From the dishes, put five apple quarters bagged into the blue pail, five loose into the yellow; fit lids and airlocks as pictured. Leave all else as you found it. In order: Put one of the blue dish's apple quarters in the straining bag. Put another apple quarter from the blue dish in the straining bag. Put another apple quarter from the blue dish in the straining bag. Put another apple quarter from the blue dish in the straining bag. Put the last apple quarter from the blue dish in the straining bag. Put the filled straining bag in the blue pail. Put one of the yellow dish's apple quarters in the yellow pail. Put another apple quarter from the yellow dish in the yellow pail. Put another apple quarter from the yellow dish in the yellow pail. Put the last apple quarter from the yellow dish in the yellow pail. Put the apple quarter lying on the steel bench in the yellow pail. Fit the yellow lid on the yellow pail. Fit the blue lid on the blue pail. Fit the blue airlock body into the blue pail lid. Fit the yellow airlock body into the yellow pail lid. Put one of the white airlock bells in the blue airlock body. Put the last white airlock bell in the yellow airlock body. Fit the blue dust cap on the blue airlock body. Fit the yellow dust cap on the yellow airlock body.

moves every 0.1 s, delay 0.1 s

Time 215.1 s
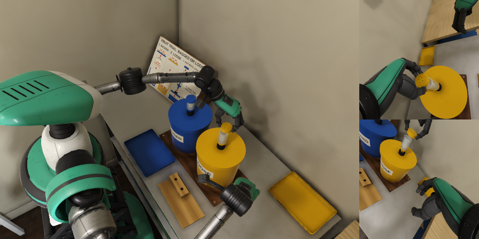C549 R545704341499600498556502583044t515517624i524576625m507576625r490540566l479539559e474683270 L545693408502600499407502536034t515479624i524429625m506430625r490457556l478458551e453678453

L500500500500499499500t503471491i498517495m500513495
L500500500m500512496
hold
L500501499502500503500e501493494
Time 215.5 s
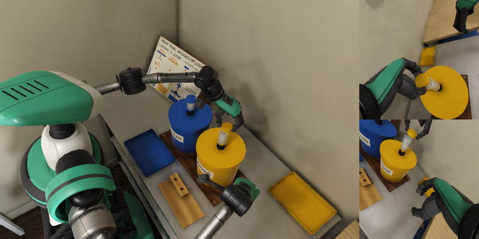C549 R545704341499600498556502583044t515517624i524576625m507576625r490540566l479539559e474683270 L545693408503600499407503535035t515479624i524429625m506430625r490457556l478458551e453678454

L500503496504500508500e502483483
L500505494505500511500e505478472
L501505493505500512500t503470490i498518495m500514495e506477461
L501506495504500510500t503466488i497520494m500516494e503484464
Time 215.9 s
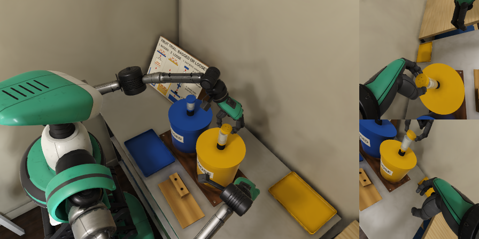C549 R545704341499600498556502583044t515517624i524576625m507576625r490540566l479539559e474683270 L545695407491599504407490535035t515479624i524429625m506430625r490457556l478458551e454672447

L500505498t504462486i497522493m500517493e502493483
L498505501t504463487i497521494e501499503
L496503503t503471491i498517495m500513495e500500511
L495502503m500512496e499500512
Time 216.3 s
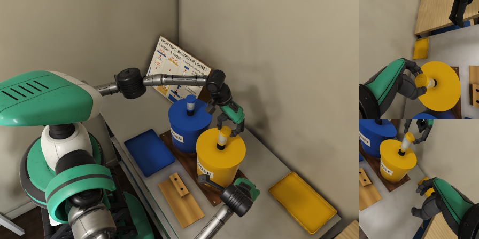C549 R545705341499600498556502583044t515517624i524576625m507576625r490540566l479539559e474683270 L544698406484598507408483535034t515479624i524429625m506430625r490457556l478458551e454668439

L495499502500500500500e497497511
L495502501499500497500e496499520
L496502502497500492500e493501533
L496502503495500489500t503468490i497519495m499515495e490506539
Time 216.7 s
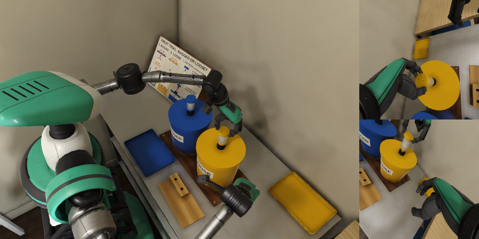C549 R545705340499600498556502583044t515517624i524576625m507576625r490540566l479539559e474684270 L543698406488599506407486535035t515479624i525429625m506430625r490457556l478458551e453668445

L496503502494500487500t503464487i497521494m499517494
L497502501495500490500t504461485i496523493m499518493
L499501500498500495500m500518493
L501500499
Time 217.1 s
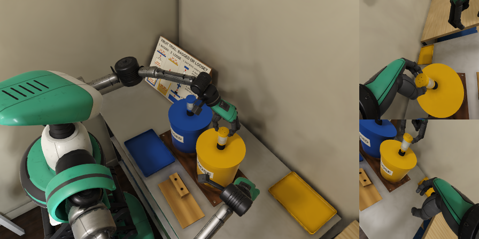C549 R545704341499600498556502583044t515517624i524576625m507576625r490540566l479539559e474683270 L543699407503600499407503536034t515478624i524428625m505430625r490457556l478458551e449671459

Lt503464487i498522494m500517494
Lt502472492i498517496m500513496
Lm500512496
hold
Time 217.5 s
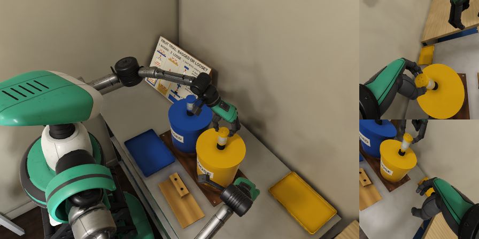C549 R545704341499600498556502583044t515517624i524576625m507576625r490540566l479539559e474683270 L543699406503600500407503535034t515479624i524429626m506430625r490457556l478458551e449671460

L500501500i498517495
L500504500
L499506500
L499508500t503469490i498517495m500513495
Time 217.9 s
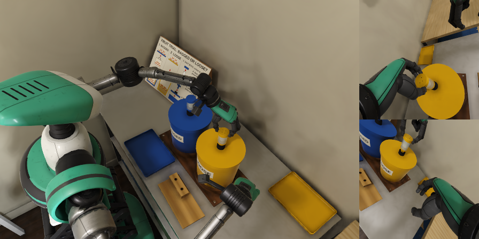C549 R545704341499600498556502583044t515517624i524576625m507576625r490540566l479539559e474683270 L543699406504600500407504535035t515479624i524429625m506430625r490457556l478458551e449672460

L500509500t504466488i498519494m500515494
L500509500t504462486i497521493m500517493
Lt505461485i497522493m500518493
L500509500
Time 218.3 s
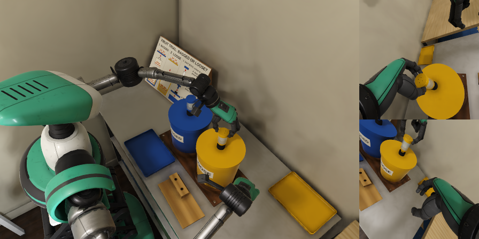C549 R545704341499600498556502583044t515517624i524576625m507576625r490540566l479539559e474683270 L543700406504600499407504535034t514479624i524429625m506430625r490457556l478458551e449672460

Lt505461485
hold
hold
L501503500t502479495i498512497m500509497
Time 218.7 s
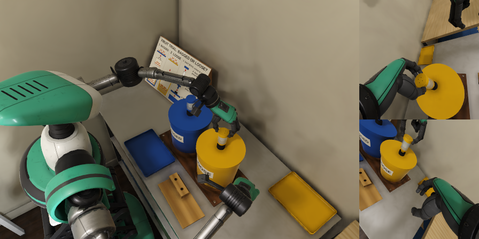C549 R545704341499600498556502583044t515517624i524576625m507576625r490540566l479539559e474683270 L543700406504600499406504535034t514478624i524429625m506430625r490457556l478458551e449672460

L500504500t501500500i500500501m500501500
L500504500t500501500i500499500m500499500
L500501500t500501500i500498500m500498500
L500498500t500501500i500498500m500498500
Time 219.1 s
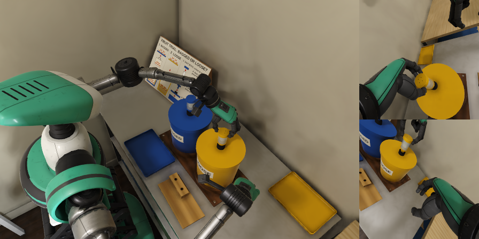C549 R545704341499600498556502583044t515517624i524576625m507576625r490540566l479539559e474683270 L543700406504600500407503535038t514481624i524427626m506429625r490457556l478458551e449672460

L499494499t500502500i500498500m500497500
L495484497t500507500i500493500m500492500r500501504l500501503
L487475492t501506500i500494500m500493500
L470474480t501503500r500502507l501502506
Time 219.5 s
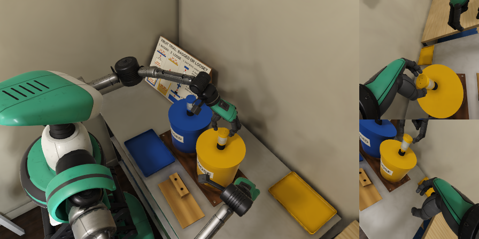C549 R545704341499600498556502583044t515517624i524576625m507576625r490540566l479539559e474683270 L542696405503600500407503535047t514485624i524423625m506423625r490458558l478459552e449671460

L454477470m501499500l500501504e490483512
L446479465r500500504l500500503e489482512
L446481466r500500502l500500502e491484507
L456484472r500500502e494486502
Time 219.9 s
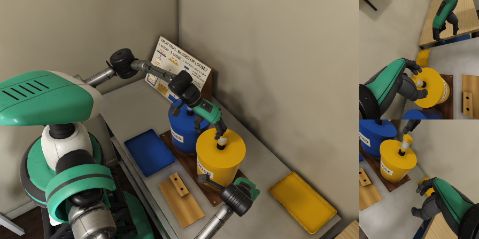C549 R545704341499600498556502583044t515517624i524576625m507576625r490540566l479539559e474683270 L523686393504600500407504535051t515487624i524420626m506420625r490459563l478460557e445664464

L469489480e496488499
L484494489r500500502l501500501e498494499
L494499496
hold
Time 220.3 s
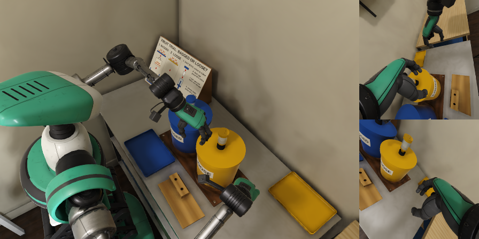C549 R545704341499600498556502583044t515517624i524576625m507576625r490540566l479539559e474684270 L512682386504600500407504535051t515487624i524420626m507421625r490459566l478460558e443660464

Ll500501501
hold
hold
hold
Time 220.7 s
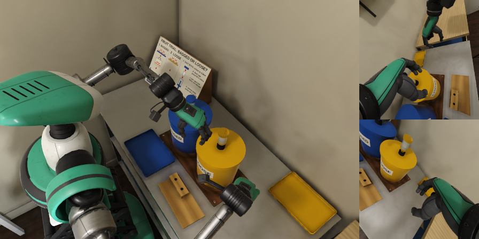C549 R545704341499600498556502583044t515517624i524576625m507576625r490540566l479539559e474684270 L512682386504600500407503535051t515487624i524420626m507421625r490459566l478461559e443660464

hold
hold
hold
hold
